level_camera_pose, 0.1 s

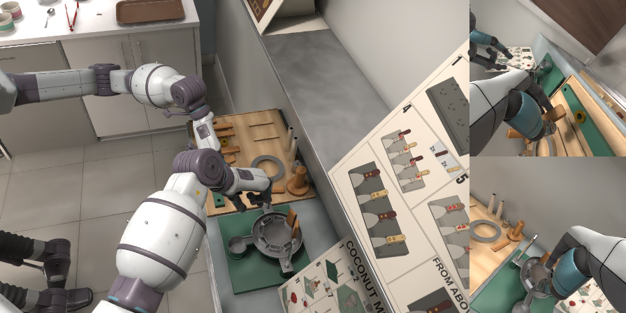R 57 816 537, 10 100 -2, 95 -9 30, 14, tips 22 34 153, 23 82 155, 9 55 89. L -30 913 764, 41 91 10, -22 0 97, 21, tips 21 -38 153, 30 -79 155, 6 -80 155. Base. Camera 1027, 1 76 65, 100 -2 0
R514704384510600498595491530014t500500500i500500500m500500500 L493728441541591510478500597021t500500500i500500500m500500500 B500500500

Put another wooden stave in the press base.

R501702392510599492598492519014m500500503 L490725431565575514478501597006t501488497i500508498m500504499
